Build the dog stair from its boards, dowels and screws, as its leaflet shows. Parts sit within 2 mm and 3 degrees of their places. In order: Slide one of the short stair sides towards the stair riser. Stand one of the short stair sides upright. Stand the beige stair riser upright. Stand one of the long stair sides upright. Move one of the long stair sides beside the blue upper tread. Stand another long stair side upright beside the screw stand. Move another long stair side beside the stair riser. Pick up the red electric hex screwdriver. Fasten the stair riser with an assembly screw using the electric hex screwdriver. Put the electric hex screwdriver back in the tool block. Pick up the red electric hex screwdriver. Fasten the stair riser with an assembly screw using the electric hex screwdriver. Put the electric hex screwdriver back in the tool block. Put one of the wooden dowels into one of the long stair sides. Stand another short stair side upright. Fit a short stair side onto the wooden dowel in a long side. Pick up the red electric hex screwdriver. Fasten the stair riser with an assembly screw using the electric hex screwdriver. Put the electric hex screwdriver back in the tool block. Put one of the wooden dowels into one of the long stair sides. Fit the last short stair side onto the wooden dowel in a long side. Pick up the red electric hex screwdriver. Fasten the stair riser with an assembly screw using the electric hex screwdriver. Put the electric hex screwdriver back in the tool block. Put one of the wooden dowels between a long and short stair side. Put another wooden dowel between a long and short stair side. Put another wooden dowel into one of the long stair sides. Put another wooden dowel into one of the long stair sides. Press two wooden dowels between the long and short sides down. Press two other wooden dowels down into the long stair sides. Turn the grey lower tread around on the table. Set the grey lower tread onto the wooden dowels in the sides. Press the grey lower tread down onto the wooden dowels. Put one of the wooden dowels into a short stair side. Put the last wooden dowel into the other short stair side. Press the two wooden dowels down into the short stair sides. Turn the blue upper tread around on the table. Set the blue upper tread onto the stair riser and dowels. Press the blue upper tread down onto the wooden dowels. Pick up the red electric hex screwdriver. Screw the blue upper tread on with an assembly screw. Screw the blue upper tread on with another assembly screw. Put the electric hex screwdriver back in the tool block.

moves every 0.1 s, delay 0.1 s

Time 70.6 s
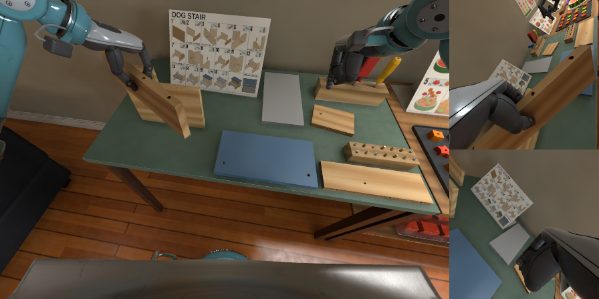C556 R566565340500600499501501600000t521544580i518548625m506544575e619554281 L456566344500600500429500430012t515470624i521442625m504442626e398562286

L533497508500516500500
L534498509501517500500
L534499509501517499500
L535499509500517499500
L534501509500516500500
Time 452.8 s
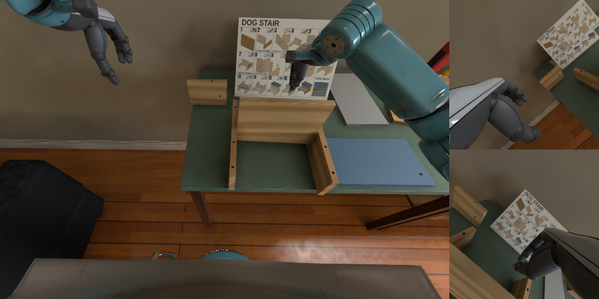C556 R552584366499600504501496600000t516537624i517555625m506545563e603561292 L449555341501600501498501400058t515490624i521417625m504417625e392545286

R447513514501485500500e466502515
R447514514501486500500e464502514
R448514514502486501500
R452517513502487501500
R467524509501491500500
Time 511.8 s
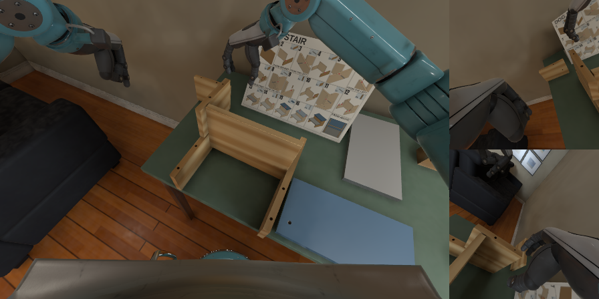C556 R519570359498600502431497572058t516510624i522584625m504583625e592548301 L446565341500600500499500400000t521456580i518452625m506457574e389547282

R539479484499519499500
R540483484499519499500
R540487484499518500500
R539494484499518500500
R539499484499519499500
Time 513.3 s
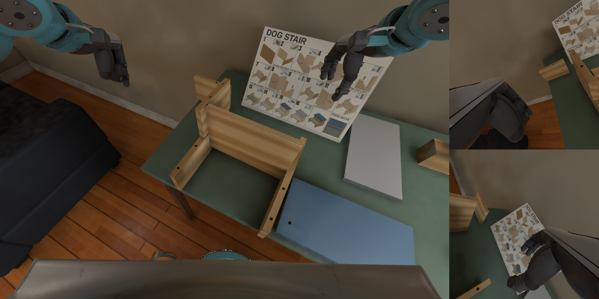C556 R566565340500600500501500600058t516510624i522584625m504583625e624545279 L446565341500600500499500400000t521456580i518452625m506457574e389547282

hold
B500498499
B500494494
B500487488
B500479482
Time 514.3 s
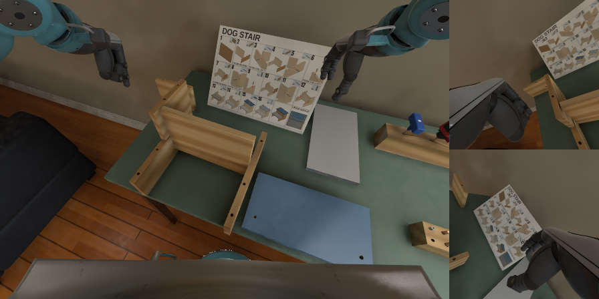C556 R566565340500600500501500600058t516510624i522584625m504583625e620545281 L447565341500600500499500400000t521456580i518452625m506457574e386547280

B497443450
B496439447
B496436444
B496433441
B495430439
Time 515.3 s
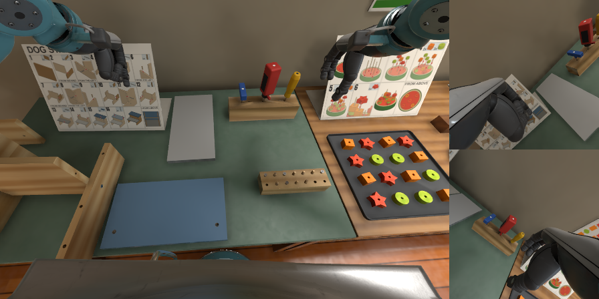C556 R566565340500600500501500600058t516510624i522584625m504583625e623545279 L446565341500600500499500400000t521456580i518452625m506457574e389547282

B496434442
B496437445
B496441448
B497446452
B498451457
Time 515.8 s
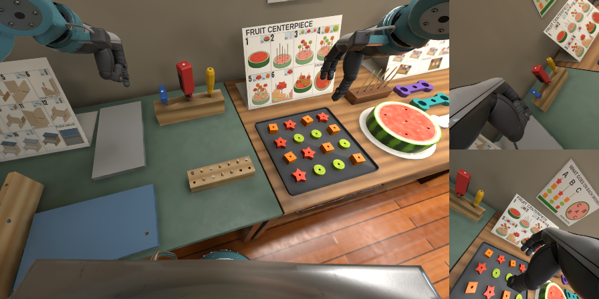C556 R566565340500600500501500600058t516510624i522584625m504583625e619545281 L446565341500600500499500400000t521456580i518452625m506457574e385547280

B498456462
B498462467
B499469472
B500476478
B500483485
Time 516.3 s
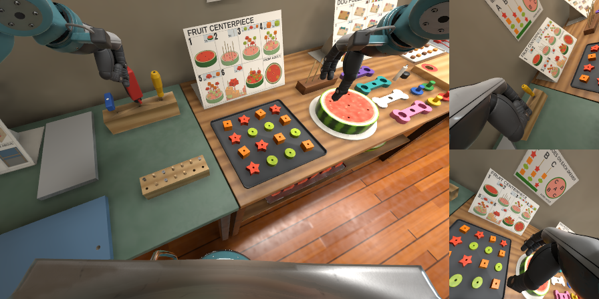C556 R566565340500600500501500600058t516510624i522584625m504583625e621545280 L446565341500600500499500400000t521456580i518452625m506457574e387547281

B500490491
hold
hold
hold
hold
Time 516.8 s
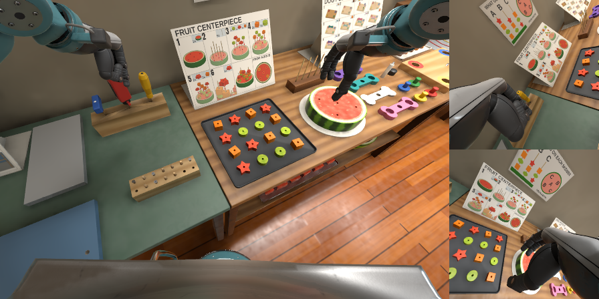C556 R566565340500600500501500600058t516510624i522584625m504583625e624545279 L447565341500600500499500400000t521456580i518452625m506457574e389547282

hold
Li499499500
Lt499500511i498488503m499500506
Lt497512533i498468504m499496524
Lt495539542i501455502m498472544
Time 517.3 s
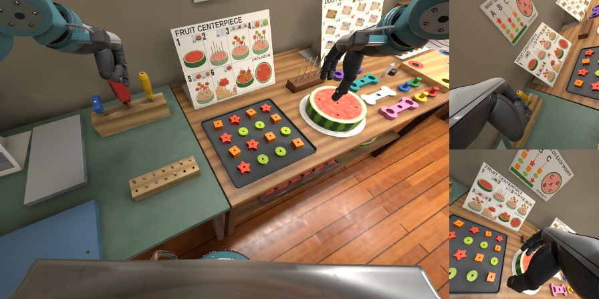C556 R566565340500600500501500600058t516510624i522584625m504583625e624545279 L446565341500600500499500400000t521456587i516447626m506457578e389547282

Lt495551531i503456498m498448542
Lt497544511i505467495m498447524
Lt499524499m501463507
Lm501482500
Lt500504499
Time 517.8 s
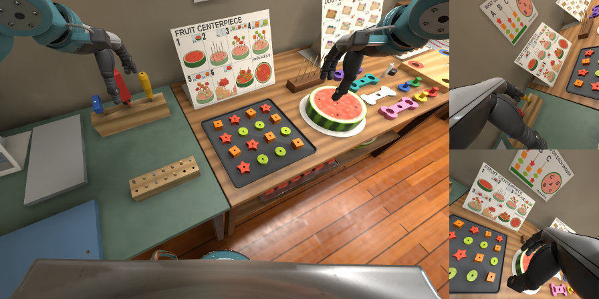C556 R566565340500600500501500600058t516510624i522584625m504583625e623545279 L446565341500600500499500400096t515510624i520397625m504398626e389547282

hold
L499500501500500501500t500494501i500503501m500503500
L493501508500500508500t500489501i500508501m500509500
L487502515500500516500t500488501i500511500m500512500
L484502518501500519500t500488500m500512500
L483502518501501520500t500488500i501504498m500512500
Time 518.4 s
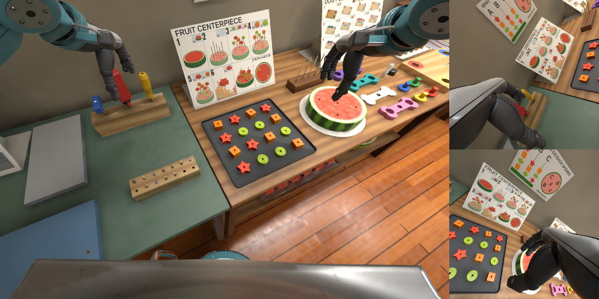C556 R566565340500600500501500600058t516510624i522584625m504583625e624545279 L443565344489599500499500400083t516502624i521404627m504402625e391546284

L483502518501501520500t499495500i501506499m500511500
L483503519501500520500t500495500i500505500m500505500
L483503519501500520500i500506500m500503500
L483503519501500520500t500497500i500502500
L482503518501500520500t500487499i500509500m500505499
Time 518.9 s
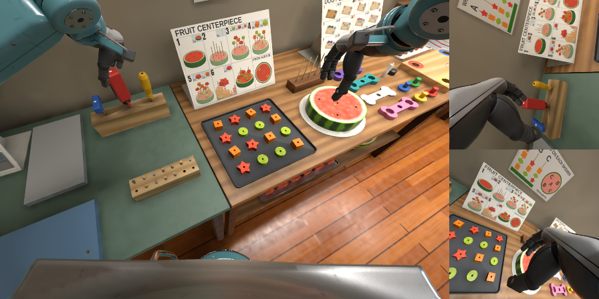C556 R566565340500600500501500600058t516510624i522584625m504583625e623545279 L433566354455589501499500400062t515491625i521414625m504415625e396543290

L482503518501500520500t500498500i500502500m500501500
L482504518500501520500t500502500
L483504519500501520500
L482504519501501520500
L482504518501501520500e508497506
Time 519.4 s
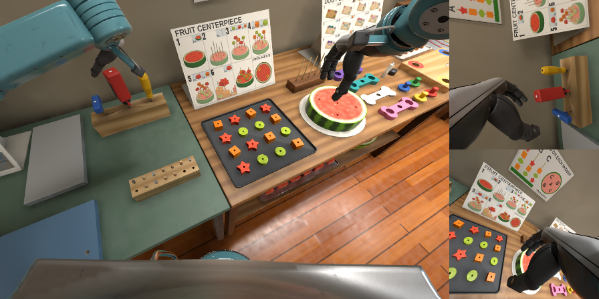C556 R566565340500600500501500600058t516510624i522584625m504583625e623545279 L422567364426568501498500400056t515488624i521417625m505417625e401542294

L482505518501500520500
L482505519501500520500
L482505519501501520500
L481505518501501520500
L481505518501501520500
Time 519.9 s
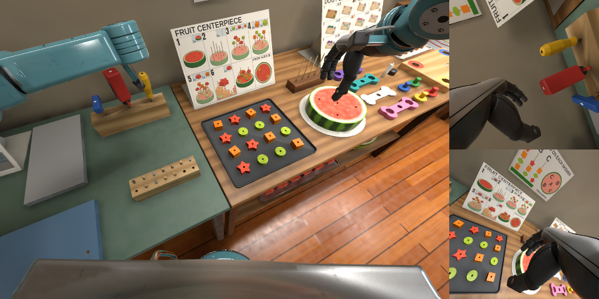C556 R566565340500600500501500600058t516510624i522584625m504583625e623545279 L411568374406533502497500400057t515489624i521417625m504417625e407543297

L481505518501501520500
L481505518500501519500
L483505516500501517500
L490503510500501510500
hold
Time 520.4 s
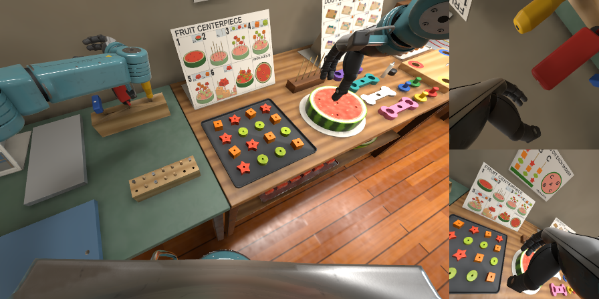C556 R566565340500600500501500600058t516510624i522584625m504583625e623545279 L402569382400503503497500400057t515489624i521417625m504417625e411546299

hold
L500500500501500500500
hold
L500500500500500500500
L499505499
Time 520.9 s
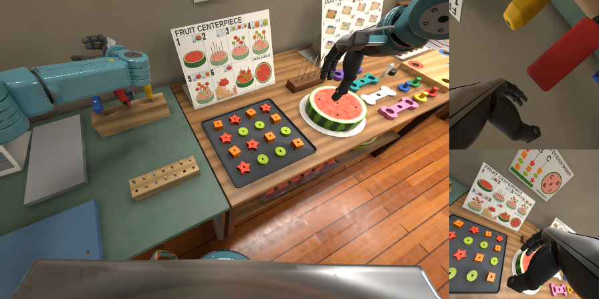C556 R566565340500600500501500600058t516510624i522584625m504583625e623545279 L401570384400500504496500400057t515489624i521417625m504417625e412547299

L498513500
L498519500e505506502
L500519500
L500512500
L500506500
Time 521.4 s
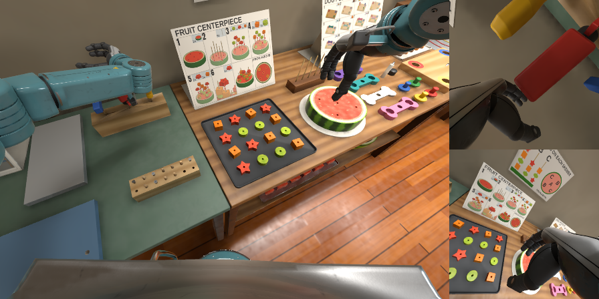C556 R566565340500600500501500600058t516510624i522584625m504583625e623545279 L400577383400500504496500400057t515489624i521417625m505417625e413550300

hold
hold
hold
L500501500
L500504500
L500506500
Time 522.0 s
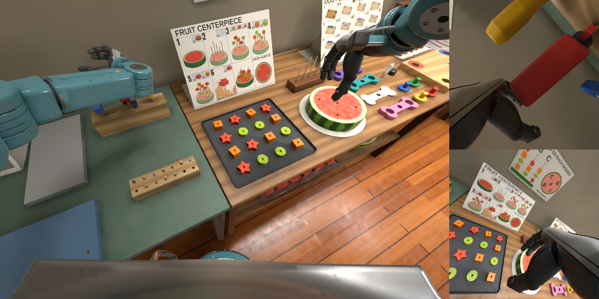C556 R566565340500600500501500600058t516510624i522584625m504583625e623545279 L400578383400500504496500400057t515489624i521417625m504417625e413550300

L500506500
L500506500
L500506500
L500506500
L500506500
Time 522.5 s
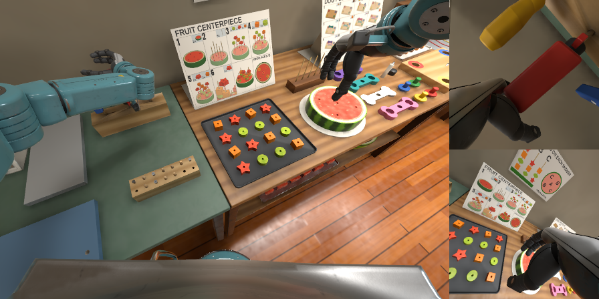C556 R566565340500600500501500600058t516510624i522584625m504583625e623545279 L400581383400500504496500400057t515489624i521417625m504417625e414552300

L500506500
hold
hold
hold
hold
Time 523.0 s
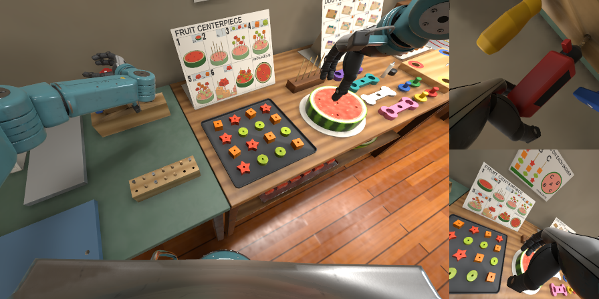C556 R566565340500600500501500600058t516510624i522584625m504583625e623545279 L401582383400500504496500400058t515490624i521417625m504417625e415553300

hold
L498512500
L500524500
L501531500
L500531500
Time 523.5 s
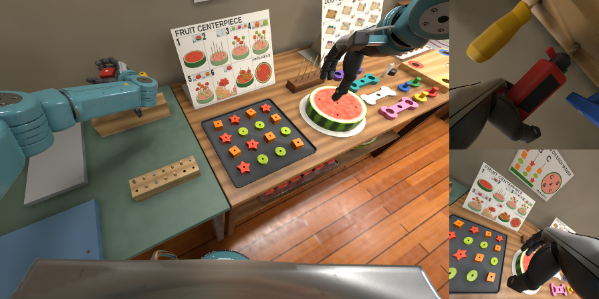C556 R566565340500600500501500600058t516510624i522584625m504583625e623545279 L400589383400500503497500400058t515490624i521417625m504417625e417556300

L499530500
L498528500
L496522501
L494515501
L495507500
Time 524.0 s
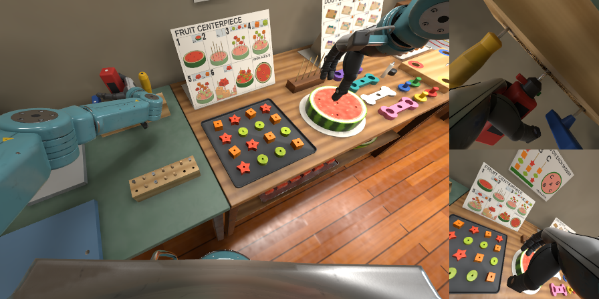C556 R566565340500600500501500600058t516510624i522584625m504583625e623545279 L399602384400500504496500400058t515490624i521417625m504417625e424564299

hold
hold
Lt500501500
hold
Lt500499500i500515500m500514500
Lt500501500i502511502m499514502
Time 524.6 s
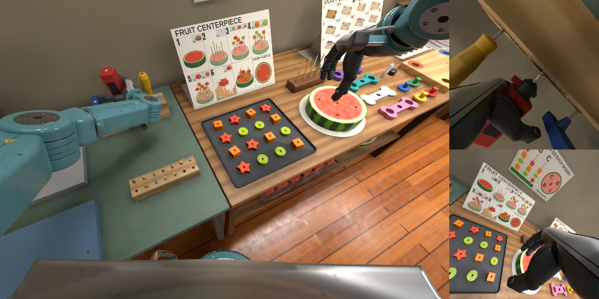C556 R566565340500600500501500600058t516510624i522584625m504583625e623545279 L399603384400500504496500400058t515490624i521417625m504417625e424565299

Lt500495500i500524495m500523492
Lt500482500i499524493m500523490
Lt498482500i498523492m501522489
Lt497487499i498521488m501518487
Lt497494499i498520486m501514488
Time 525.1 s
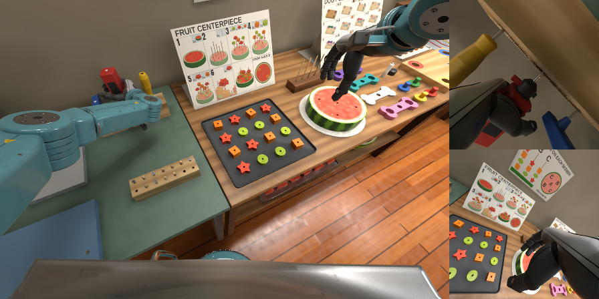C556 R566565340500600500501500600058t516510624i522584625m504583625e623545279 L399603384400500504496500400006t513475624i521454617m505454613e424565299

Lt499496499i498518485
Lt502497500i498516484
Lt504497500i500515483
Lt505497500i501515483
Lt505497500
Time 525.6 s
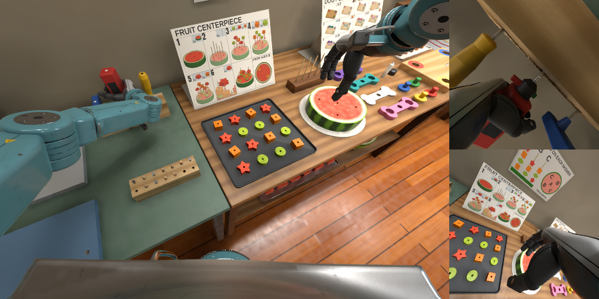C556 R566565340500600500501500600058t516510624i522584625m504583625e623545279 L399603383400500504496500400000t514476624i520465606m505462605e424565299

hold
Lt499492500i499503492m500504490
Lt497482499i499504491m500510483
Lt496482499m500510483
Lt497485499m500509482
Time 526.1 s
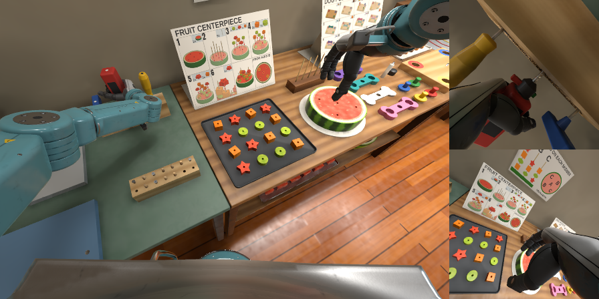C556 R566565340500600500501500600058t516510624i522584625m504583625e623545279 L399603383400500504496500400000t513473625i520463602m505466596e424565299

Lt499485498i499506495m500508482
Lt503484498m499508482
Lt508483498i499506495m499507482
Lt512483498m500507482
hold
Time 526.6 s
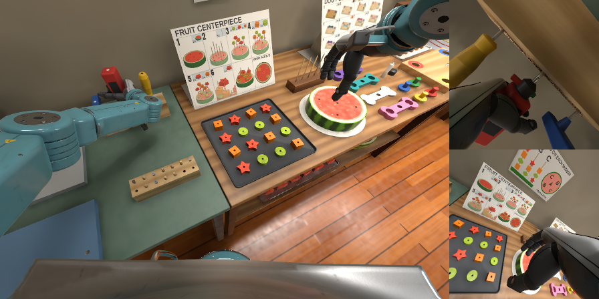C556 R566565340500600500501500600058t516510624i522584625m504583625e623545279 L399603383400500504496500400000t515476626i520463602m505466591e424565299

hold
L498491501
L499482501
L499470501e487481503
L499464500
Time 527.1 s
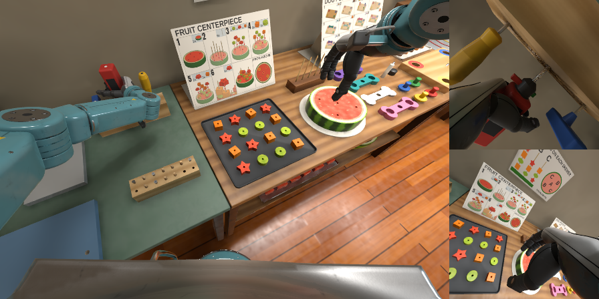C556 R566565340500600500501500600058t516510624i522584625m504583625e624545279 L399599383400500504496499400000t520476626i520463602m505466591e422563299

L499459500
L499458500
L500456500
L500456500
L500456500e490476501
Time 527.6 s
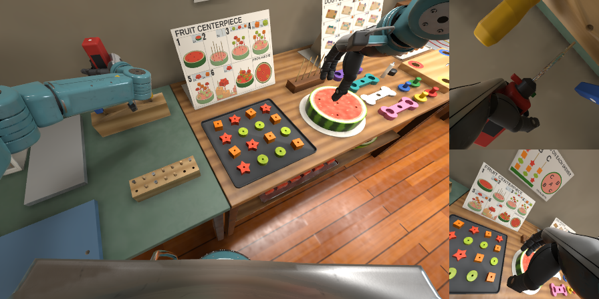C556 R566565340500600500501500600058t516510624i522584625m504583625e624545279 L398578383400500504496500400000t520476626i520463602m505466591e413552299

L500458500
L500460500
L500464500
L501469500
L500476500
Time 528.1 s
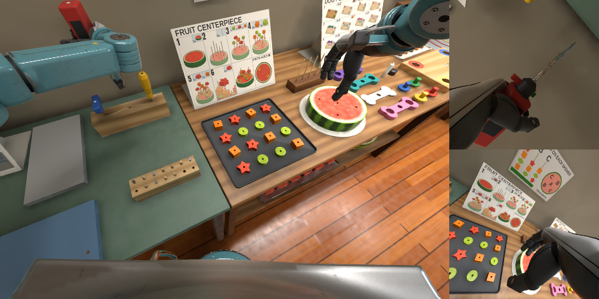C556 R566565340500600500501500600058t516510624i522584625m504583625e624545279 L398557383400500504496500400000t520476626i520463602m505466591e408540298

L500486500
hold
hold
B499500501
B495495506
B487486515
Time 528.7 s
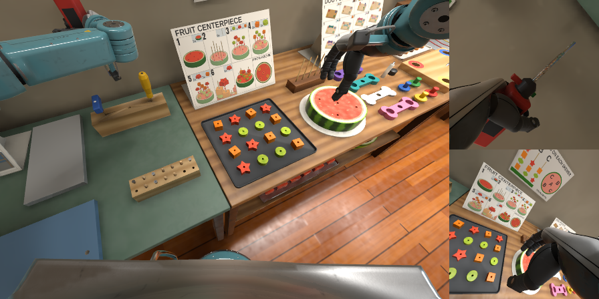C556 R566565340500600500501500600058t516510624i522584625m504583625e624545279 L399553383400500504496500400000t520476626i520463602m505466591e408539297

B478476525
B470467535
L501498498500500499500 B464460542
B460456547
B459454548
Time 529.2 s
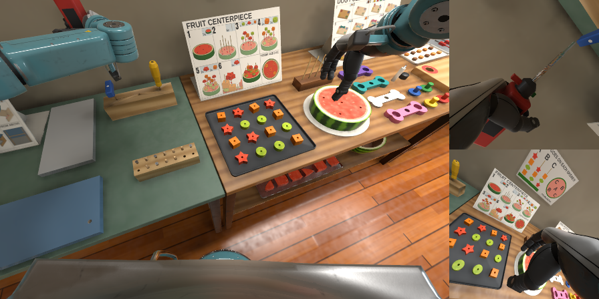C556 R566565340500600500501500600058t516510624i522584625m504583625e625545279 L398554383400500504496500400000t520476626i520463602m505466591e409539294

B460455548
L501499500 B463458545
B467463539
B474471531
B482480522
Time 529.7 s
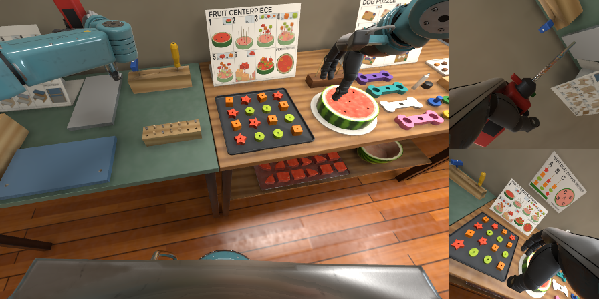C556 R566565340500600500501500600058t516510624i522584625m504583625e624545279 L398553383400500504496500400000t520476626i520463602m505466591e408539296

B491490511
L499501502
hold
hold
hold
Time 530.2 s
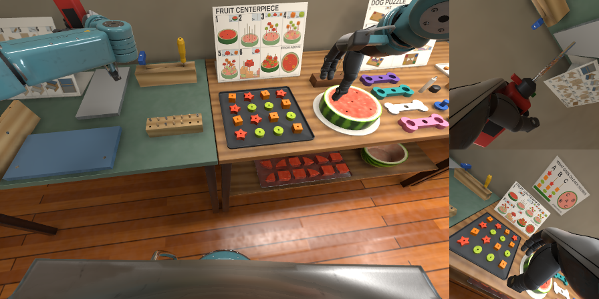C556 R566565340500600500501500600058t516510624i522584625m504583625e624545279 L398553383400500504496500400000t520476626i520463602m505466591e408539298

hold
hold
R499501501 L502500500
R494506507500497500500 L513503500500503499500
R487512513500494500500 L527506499500507500500
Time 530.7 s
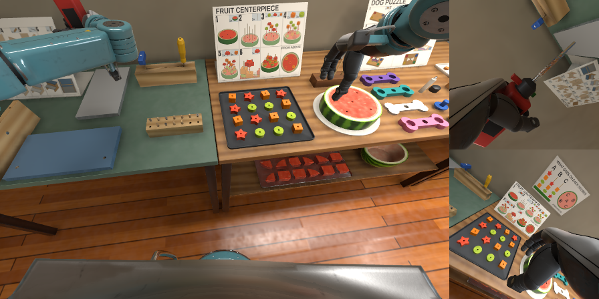C556 R566565340500600500501500600058t516510624i522584625m504583625e623545279 L399553383400500503497500400000t520476626i520463602m505466591e408539298

R481517520500491500500 L539509499500510500500
R478519523500490500500 L546511499500512500500
R476522525500489500500 L550512500500513499500e512505506
R474523527501488500500 L552513499500513499500e515504507
R473524528501488500500 L553513499501513500500e517505507
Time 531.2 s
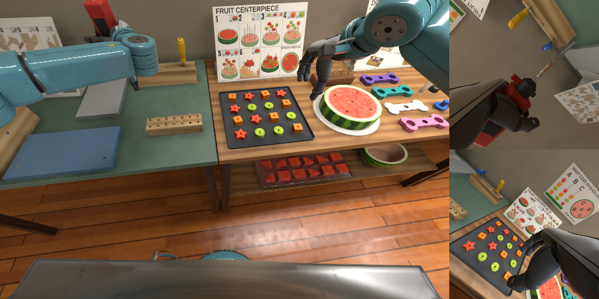C556 R557573350500600499486501599058t516510624i522584625m504583625e616549286 L419558384402500521479500402000t520476626i520463602m505466591e411541300

R473523528500488500500 L553513499500513500500e518507507
R473524528500488500500 L552513499500514499500e519508507
R473523529501487501500 L552513500500514499500e520507506
R473523528501487501500 L552513500500514500500e522507506
R474523527501488500500 L551515499500513500500e522509505
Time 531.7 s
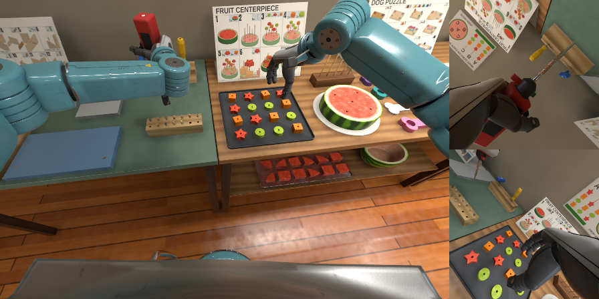C556 R542586365500600499464501593058t516510624i522584625m504583625e603554294 L446566385410500544456501410000t520476626i520463602m505466591e421545304

R475522526501489500500 L546521499500512499500e522512504
R477520525501490500500 L537528500500510499500e521515502
R479517522501491500500 L522532500500506500500
R482515518501492500500 L509534499500503500500
R486512515501493501500 L502529499
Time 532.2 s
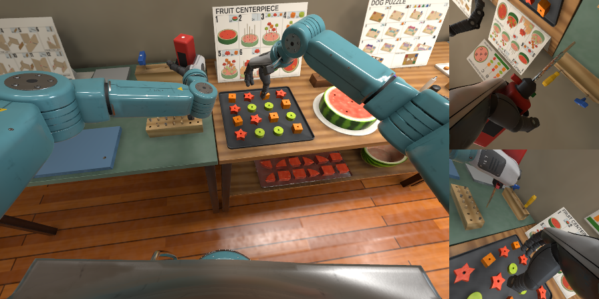C556 R530597378501600499447501584058t516510624i522584625m504583625e586556301 L468578385420499560440501420000t520476626i520463602m505466591e432552305

R489509512501495501500 L500522500
R494505506 L500511500
hold
R500500500
L500499500
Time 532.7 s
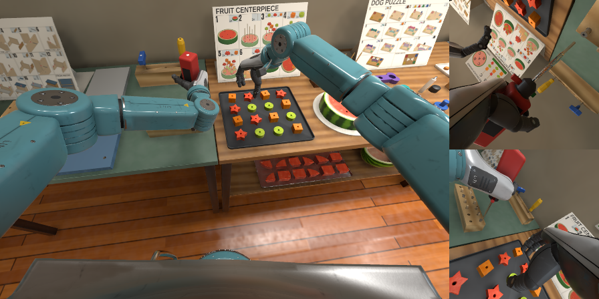C556 R525601383500600500440500580058t516510624i522584625m504583625e578556303 L468588385421499561439501421000t520476626i520463602m505466591e435558304

hold
L499501499499500499500
L499504497
L499507497499500499500
L500506498
L500504499
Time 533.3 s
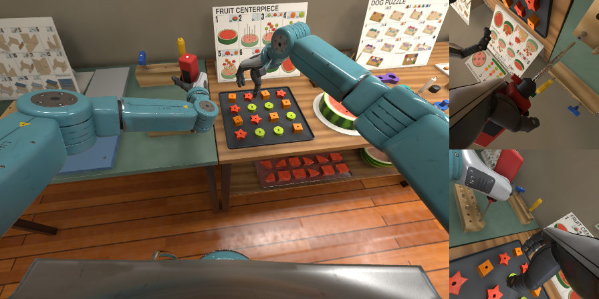C556 R525601383500600500440500580058t516510624i522584625m504583625e578556303 L468589385421500561439501421000t520476626i520463602m505466591e434559304

hold
L500500500
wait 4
L500499500
hold
hold
L500499500
hold
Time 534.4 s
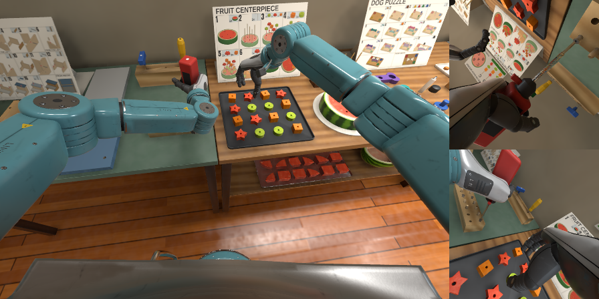C556 R525601383500600500441500580058t516510624i522584625m504583625e578556303 L468590385421500561439501421000t520476626i520463602m505466591e434559303

hold
L501500500
L501501500
L500502500
L500502500
L500502499
L500503499
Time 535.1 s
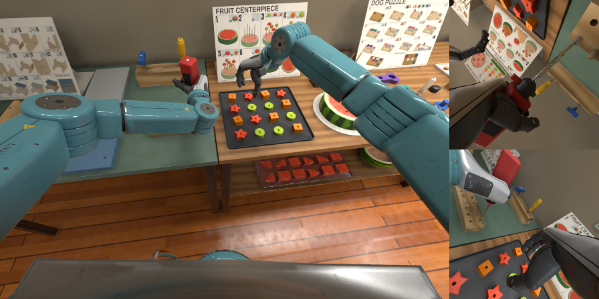C556 R525601383500600500441500580058t516510624i522584625m504583625e578556303 L468591385421500561439501421000t520476626i520463602m505466591e435560303

L500503500
L500504500
hold
hold
hold
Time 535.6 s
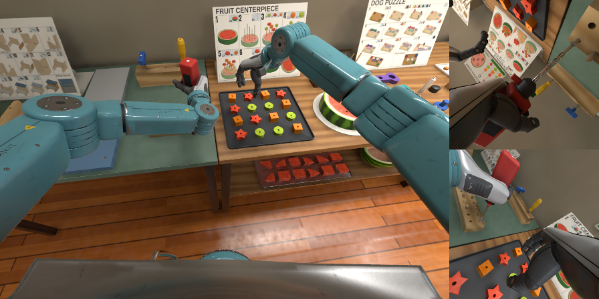C556 R525601383500600500441500580058t516510624i522584625m504583625e577556303 L468592385421500561439501421000t520476626i520463602m505466591e435560303

L500501500
L500499500
L500497500
L500495500
L500491500
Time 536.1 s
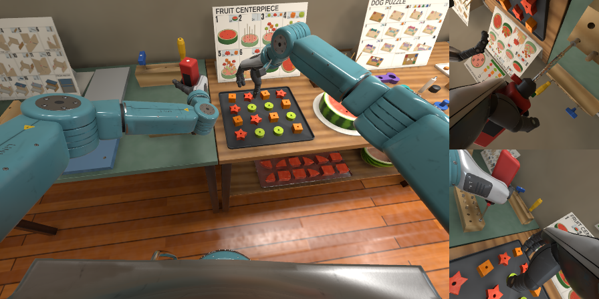C556 R525601383500600500441500580058t516510624i522584625m504583625e578556303 L468592385421500561439500421000t520476626i520463602m505466591e435560303

L500488500
L500485500
L500483500
L501481500
L500480500
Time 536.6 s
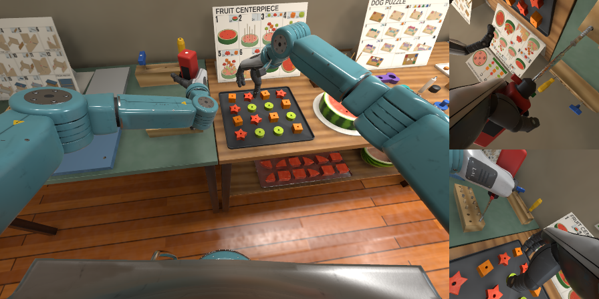C556 R525601383500600500441500580058t516510624i522584625m504583625e578556303 L468584385421500561439501421000t520476626i520463602m505466591e432556304

L500482500
L500483500
L501486500
L500490500
hold
